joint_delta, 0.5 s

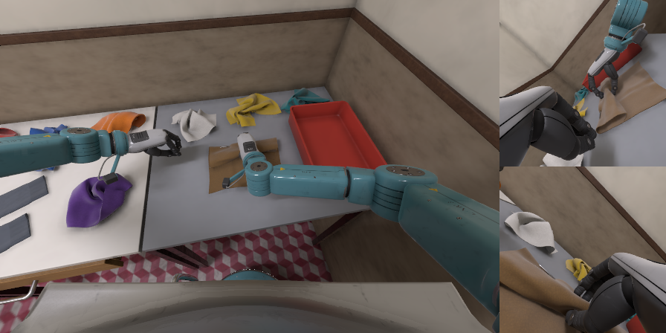R joints 58 14 -92 89 -16 -68 92, 549 20 27, 46 8 -88, 87 14 47, 23, tips 15 28 124, 21 66 126, 4 66 126. L joints 85 63 -113 95 -1 21 66, 503 227 78, 25 -35 -90, -43 80 -43, 0, tips 13 -40 124, 22 -48 125, 4 -50 125. Torso joints 294. Base. Head 0 57. Camera 143 0 555, 54 0 -84, 0 -100 0

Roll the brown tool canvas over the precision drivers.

R510504513526576480454509t500495500i500505499m500503499 Lt500497499i500498500m500501500 B500500500
